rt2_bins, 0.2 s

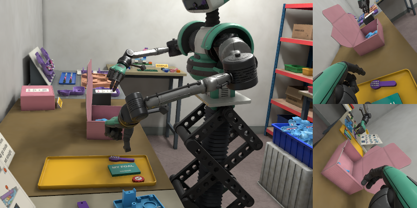R 446 -208 140, 39 26 -88, 15 93 34, 50, tips 15 14 124, 24 79 125, 7 80 126, -10 40 67, -21 39 59. L 453 405 82, 4 -19 -98, -31 93 -20, 41, tips 16 -16 107, 21 -100 126, 6 -44 74, -10 -40 65, -22 -40 59. Base. Camera 546 1434 495, -18 -95 -25, -98 17 6

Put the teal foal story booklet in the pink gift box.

0 128 128 128 128 128 128 122 128 128 128 128 128 128 128 128 128 128 128 128 128 128 128 126 151 127 125 125 106 142 128 128 128 128 125 128 128 128 128 128 128 128 128 128 128 128 128 128
